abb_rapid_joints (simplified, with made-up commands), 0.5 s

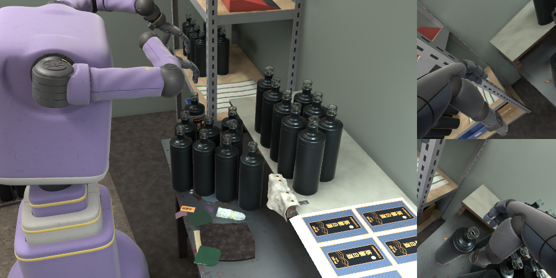R joints 89 -6 -90 94 37 -97 94, 486 99 297, 11 1 -99, 99 1 11, 62, tips 17 1 105, 26 79 106, 7 79 106. L joints 77 73 -66 128 57 -74 56, 489 303 334, 0 1 -100, -100 0 0, 83, tips 17 11 104, 26 -92 107, 7 -92 107. Torso joints 276. Camera 207 -1430 1029, 20 82 -53, 97 -24 0
T_ROB_R: MoveAbsJ [88.9,-5.5,-89.6,93.7,36.6,-97.1,94.4], v10, fine, tool0;
T_ROB_R: g_MoveTo 62.5;
T_ROB_R: Set_thumb [16.7,1.3,105.3];
T_ROB_R: Set_index [26.3,79.3,106.4];
T_ROB_R: Set_middle [7.2,79.3,106.4];
T_ROB_L: MoveAbsJ [77.0,73.3,-65.7,127.7,56.9,-73.7,55.9], v10, fine, tool0;
T_ROB_L: g_MoveTo 82.6;
T_ROB_L: Set_thumb [16.8,10.8,104.2];
T_ROB_L: Set_index [26.3,-91.8,106.5];
T_ROB_L: Set_middle [7.2,-91.8,106.5];
Set_torso [275.7];

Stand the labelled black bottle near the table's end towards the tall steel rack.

Stop;
